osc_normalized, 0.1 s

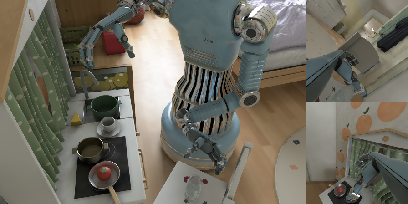R 567 -95 615, 22 46 -86, 95 -31 8, 108, tips 16 23 126, 25 155 127, 7 155 127, -11 156 122, -28 156 103. L 458 200 228, 100 9 0, 9 -100 0, 102, tips 16 -29 128, 25 -147 127, 6 -148 127, -11 -148 122, -28 -149 106. Camera 984 345 961, -62 -44 -65, -58 82 0

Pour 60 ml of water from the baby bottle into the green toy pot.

[0.000, 0.000, 0.000, 0.000, 0.000, 0.000, -1.00, 0.000, 0.000, 0.000, 0.000, 0.000, 0.000, 0.000, 0.000, 0.000, 0.000, 0.000, 0.000, 0.000, 0.000, 0.000, 0.040, -0.003, -0.082, 0.000, 0.000, 0.000, -0.82, 0.000, 0.000, 0.000, 0.000, 0.000, 0.000, 0.000, 0.006, 0.000, 0.000, 0.000, 0.000, 0.000, 0.000, 0.000]
